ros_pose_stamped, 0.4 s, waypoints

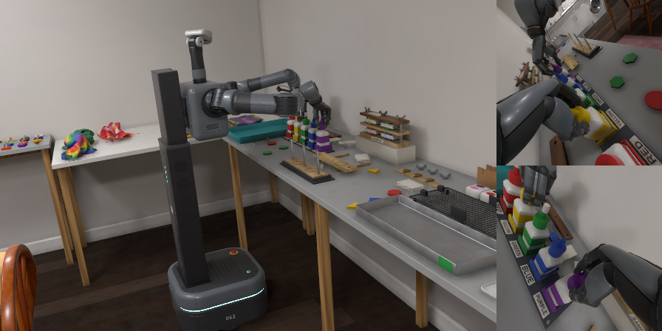R 606 -113 133, 0 -1 -100, 88 47 0, 28, tips 16 24 123, 25 68 124, 6 69 124, -13 40 60. L 609 151 132, 1 0 -100, 13 99 0, 28, tips 17 -25 123, 25 -69 125, 6 -70 125, -13 -40 60. Base. Camera -482 -2172 669, 30 91 -29, 93 -34 -10
right_pose: {position: {x: 0.6062, y: -0.1127, z: 0.1331}, orientation: {x: 0.514, y: 0.858, z: -0.005, w: 0.004}}
right_gripper: {position: 0.0277}
right_thumb: {thumb_x: 0.0162, thumb_y: 0.0242, thumb_z: 0.1234}
right_index: {index_x: 0.0255, index_y: 0.0682, index_z: 0.1244}
right_middle: {middle_x: 0.0056, middle_y: 0.0686, middle_z: 0.1245}
right_ring: {ring_x: -0.0132, ring_y: 0.0403, ring_z: 0.0602}
left_pose: {position: {x: 0.6095, y: 0.1508, z: 0.1324}, orientation: {x: 0.068, y: 0.998, z: 0.000, w: 0.004}}
left_gripper: {position: 0.0276}
left_thumb: {thumb_x: 0.0171, thumb_y: -0.0251, thumb_z: 0.1234}
left_index: {index_x: 0.0255, index_y: -0.0686, index_z: 0.1249}
left_middle: {middle_x: 0.0056, middle_y: -0.0698, middle_z: 0.1246}
left_ring: {ring_x: -0.0132, ring_y: -0.0402, ring_z: 0.0597}
base: {forward: 0.0000, left: 0.0000, turn_left: 0.000}

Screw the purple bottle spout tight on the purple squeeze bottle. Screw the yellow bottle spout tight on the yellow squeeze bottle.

right_pose: {position: {x: 0.6074, y: -0.1126, z: 0.1345}, orientation: {x: 0.761, y: 0.648, z: 0.003, w: 0.005}}
right_gripper: {position: 0.0132}
right_thumb: {thumb_x: 0.0161, thumb_y: 0.0262, thumb_z: 0.1235}
right_index: {index_x: 0.0255, index_y: 0.0672, index_z: 0.1244}
right_middle: {middle_x: 0.0056, middle_y: 0.0676, middle_z: 0.1245}
right_ring: {ring_x: -0.0133, ring_y: 0.0403, ring_z: 0.0596}
left_pose: {position: {x: 0.6111, y: 0.1506, z: 0.1330}, orientation: {x: 0.379, y: 0.925, z: 0.000, w: 0.004}}
left_gripper: {position: 0.0131}
left_thumb: {thumb_x: 0.0171, thumb_y: -0.0261, thumb_z: 0.1234}
left_index: {index_x: 0.0255, index_y: -0.0676, index_z: 0.1249}
left_middle: {middle_x: 0.0056, middle_y: -0.0688, middle_z: 0.1247}
left_ring: {ring_x: -0.0133, ring_y: -0.0403, ring_z: 0.0594}
